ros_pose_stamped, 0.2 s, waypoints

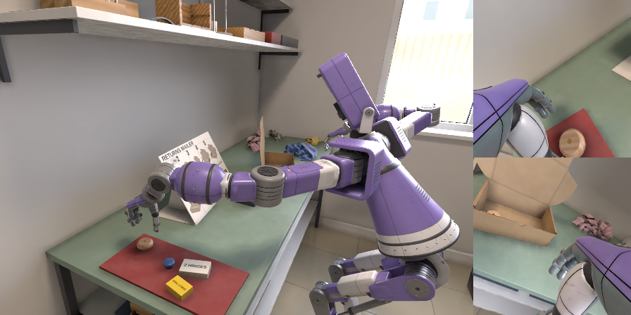R 351 -390 950, 0 1 -100, 100 8 0, 59, tips 15 10 124, 21 84 125, 4 84 125, -12 84 122. L 530 673 898, 0 -1 -100, -96 -29 0, 72, tips 15 -4 124, 24 -90 126, 6 -91 125, -10 -40 66. Base. Camera -183 1051 1410, 61 -71 -34, -75 -66 2
right_pose: {position: {x: 0.3511, y: -0.3897, z: 0.9500}, orientation: {x: -0.679, y: -0.734, z: -0.004, w: 0.003}}
right_gripper: {position: 0.0594}
right_thumb: {thumb_x: 0.0148, thumb_y: 0.0096, thumb_z: 0.1244}
right_index: {index_x: 0.0211, index_y: 0.0838, index_z: 0.1254}
right_middle: {middle_x: 0.0036, middle_y: 0.0842, middle_z: 0.1255}
right_ring: {ring_x: -0.0121, ring_y: 0.0843, ring_z: 0.1215}
left_pose: {position: {x: 0.5300, y: 0.6730, z: 0.8976}, orientation: {x: 0.803, y: -0.596, z: 0.002, w: 0.004}}
left_gripper: {position: 0.0718}
left_thumb: {thumb_x: 0.0149, thumb_y: -0.0036, thumb_z: 0.1243}
left_index: {index_x: 0.0240, index_y: -0.0903, index_z: 0.1258}
left_middle: {middle_x: 0.0063, middle_y: -0.0905, middle_z: 0.1252}
left_ring: {ring_x: -0.0098, ring_y: -0.0403, ring_z: 0.0659}
base: {forward: 0.0000, left: 0.0000, turn_left: 0.000}

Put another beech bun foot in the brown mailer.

right_pose: {position: {x: 0.3511, y: -0.3897, z: 0.9502}, orientation: {x: -0.679, y: -0.734, z: -0.004, w: 0.003}}
right_gripper: {position: 0.0596}
right_thumb: {thumb_x: 0.0149, thumb_y: 0.0094, thumb_z: 0.1244}
right_middle: {middle_x: 0.0036, middle_y: 0.0843, middle_z: 0.1255}
right_ring: {ring_x: -0.0120, ring_y: 0.0844, ring_z: 0.1215}
left_pose: {position: {x: 0.5371, y: 0.6758, z: 0.8985}, orientation: {x: 0.806, y: -0.592, z: 0.002, w: -0.002}}
left_thumb: {thumb_x: 0.0150, thumb_y: -0.0030, thumb_z: 0.1243}
left_index: {index_x: 0.0240, index_y: -0.0905, index_z: 0.1257}
left_middle: {middle_x: 0.0063, middle_y: -0.0904, middle_z: 0.1252}
left_ring: {ring_x: -0.0098, ring_y: -0.0404, ring_z: 0.0659}
base: {forward: 0.0000, left: -0.0001, turn_left: 0.000}
